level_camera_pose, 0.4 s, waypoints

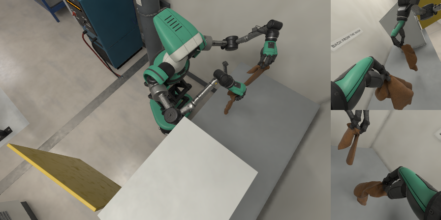R 383 860 472, 17 99 -3, 96 -17 -20, 0, tips 16 50 120, 23 58 127, 5 55 126, -13 48 121, -27 49 109. L 544 820 654, -7 94 -33, 19 34 92, 0, tips 11 -60 116, 20 -40 119, 3 -64 128, -12 -50 122, -27 -52 109. Base. Camera 1993, -5 91 40, 100 5 0
R596715368517599497596483480000t500500500i500500500m500500500r500500500l500500500 L636705413493594467519534592000t500500500i500500500m500500500r500500500l500500500 B500500500

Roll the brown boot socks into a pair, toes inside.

Rt505531480i496471486m500485492r500501500 Lt509480486i499507495m502521490
